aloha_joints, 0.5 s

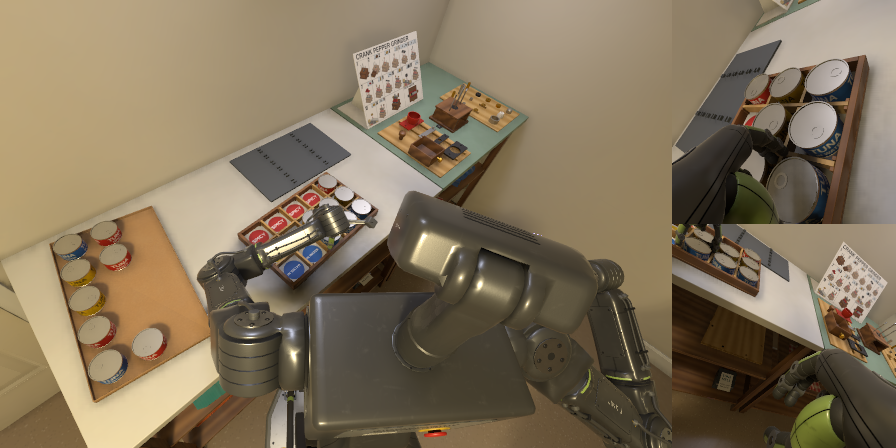R joints -48 49 64 134 88 -73 -15, 276 -399 145, 7 5 -100, 92 38 8, 28, tips 15 25 124, 24 68 125, 6 69 125, -10 40 66, -22 39 59. L joints 45 23 -60 111 18 -95 63, 471 51 45, 0 0 -100, -100 0 0, 83, tips 15 3 124, 24 -95 125, 6 -95 126, -10 -40 59, -21 -39 54. Torso joints 459. Base. Camera -90 165 851, 59 -14 -80, -7 -99 12
[0.788, 0.397, -1.056, 1.940, 0.322, -1.656, 1.097, 0.87, 0.015, 0.003, 0.124, 0.024, -0.095, 0.125, 0.006, -0.095, 0.126, -0.010, -0.040, 0.059, -0.021, -0.039, 0.054, -0.842, 0.849, 1.118, 2.339, 1.530, -1.276, -0.268, 0.29, 0.015, 0.025, 0.124, 0.024, 0.068, 0.125, 0.006, 0.069, 0.125, -0.010, 0.040, 0.066, -0.022, 0.039, 0.059, 0.459, 0.000, 0.000, 0.000]

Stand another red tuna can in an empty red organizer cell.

[0.818, 0.478, -1.008, 2.061, 0.423, -1.696, 1.049, 0.86, 0.015, 0.002, 0.124, 0.024, -0.096, 0.125, 0.006, -0.096, 0.126, -0.010, -0.040, 0.064, -0.021, -0.039, 0.060, -0.842, 0.850, 1.120, 2.341, 1.530, -1.277, -0.265, 0.30, 0.015, 0.025, 0.124, 0.024, 0.069, 0.125, 0.006, 0.069, 0.125, -0.010, 0.040, 0.065, -0.022, 0.039, 0.059, 0.458, 0.000, 0.000, 0.000]
